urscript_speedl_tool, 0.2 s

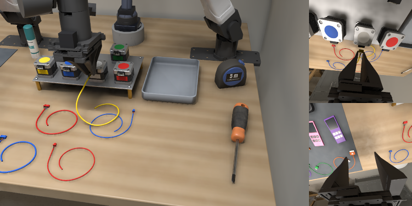R -444 348 555, 3 100 2, 98 -2 -20, 75. L -149 380 591, -1 99 -15, 98 -2 -19, 13. Camera 463, -1 63 78, 100 1 0

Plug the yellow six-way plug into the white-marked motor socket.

speedl(in_tool([0.000, 0.000, 0.000, 0.00, 0.00, 0.00]), a=5) # right
rq_move(0) # right
speedl(in_tool([-0.001, -0.010, 0.018, 0.03, -0.02, -0.07]), a=5) # left
rq_move(216) # left
